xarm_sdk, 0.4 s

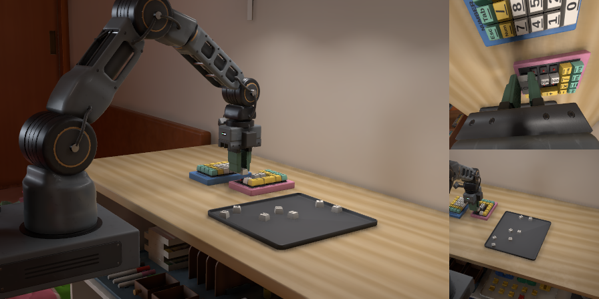R 543 74 59, 0 -1 -100, 100 2 0, 17. Base. Camera -307 -1103 407, 55 81 -21, 83 -56 2
arm.set_servo_cartesian([543.3, 74.3, 58.7, -179.8, 0.3, 90.9])
arm.set_gripper_position(150)
base.move(0.0, 0.0, 0.0)

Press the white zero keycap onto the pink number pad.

arm.set_servo_cartesian([543.3, 73.9, 52.3, -179.9, 0.2, 90.6])
arm.set_gripper_position(125)
